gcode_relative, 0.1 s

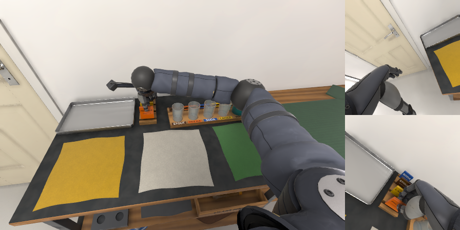R 624 -184 94, 0 0 -100, 93 -36 0, 3, tips 15 37 124, 24 55 125, 6 54 125, -10 42 56, -22 42 51. L 465 396 226, 0 0 -100, -100 0 0, 96, tips 15 12 123, 21 -106 124, 4 -106 125, -13 -107 122, -28 -104 102. Base. Head -29 43. Camera 123 -40 523, 64 -35 -68, -48 -88 0

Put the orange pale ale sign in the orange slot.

T1 G91 G1 X-0.3 Y-0.4 Z16.6 A0.0 B0.0 C0.0 S0.4
